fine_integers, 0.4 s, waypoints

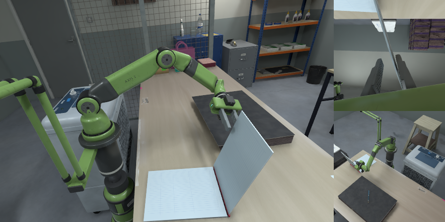R 509 -150 215, -6 -95 -32, 96 3 -26, 33. Camera 254 -634 609, 5 86 -50, 99 -11 -9
50920,-14951,21495,13253,16480,-12480,3258

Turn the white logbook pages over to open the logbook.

53731,-15478,18458,9793,17185,-13889,4005
